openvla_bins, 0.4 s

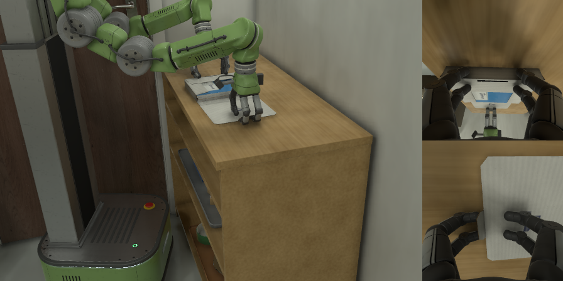R 100 -63 1362, 3 87 49, -29 -46 84, 36, tips 18 -26 131, 18 26 130, -18 26 130, -18 -27 131. L 0 -238 1650, 17 98 -2, 96 -17 24, 82, tips 19 49 147, 18 -49 147, -18 -49 147, -18 49 146. Base. Camera 545, -5 -90 -44

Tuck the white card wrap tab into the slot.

128 126 127 99 134 121 58 128 130 127 128 127 128 128 127 128 128 130 128 128 128 128 128 128 128 166 128 128 128 128 128 128 128 128 128 128 128 128 128 128 128
